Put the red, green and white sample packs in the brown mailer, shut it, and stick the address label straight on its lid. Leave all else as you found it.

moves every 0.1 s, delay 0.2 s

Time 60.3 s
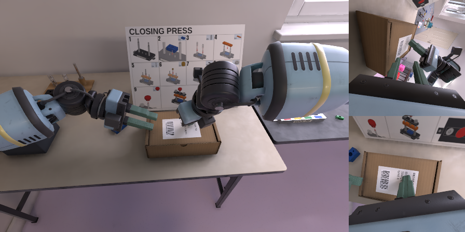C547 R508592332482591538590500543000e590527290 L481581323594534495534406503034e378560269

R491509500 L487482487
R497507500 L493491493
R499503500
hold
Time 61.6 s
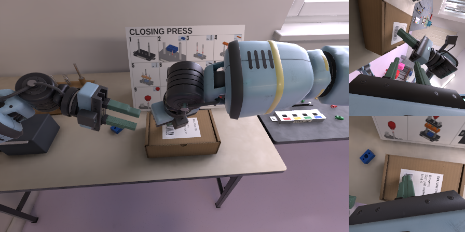C547 R493593331482591538590500543000e577528293 L475573317594534495534406503040e372556263

hold
hold
hold
R503492499
R508482497500500500512
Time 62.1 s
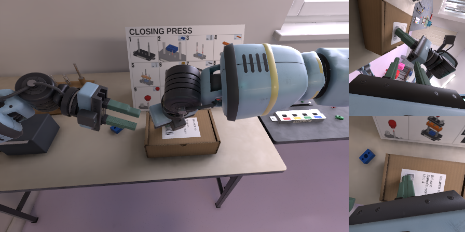C547 R493594331482591539590500543000e576528293 L475573317594534495534406503040e372556263

R521475494
R534477490500500500521
R542477488
R544477487499500500510e543485480
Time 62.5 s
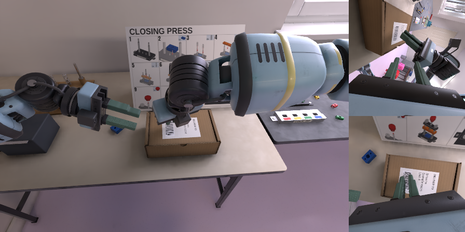C547 R497588329482590539590500543012e581525292 L475573317594534495534406503040e372556263

R543477487
R541479488500500500506
R534483490
R524488493
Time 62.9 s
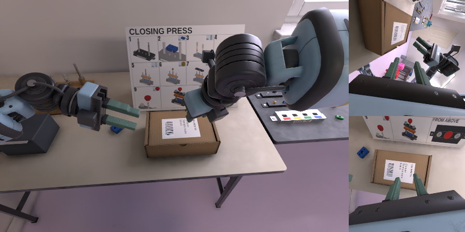C547 R518577323482591538590500543040e604519281 L475573317594534495534406503040e372556263

R512494497
hold
hold
hold
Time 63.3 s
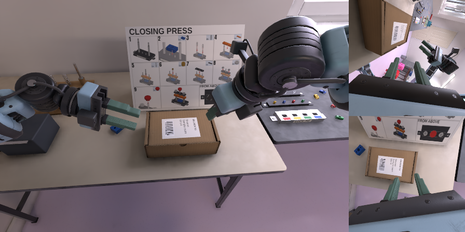C547 R526572321481590539590500543040e610518277 L475573317594534495534406503040e372556263

hold
hold
hold
hold
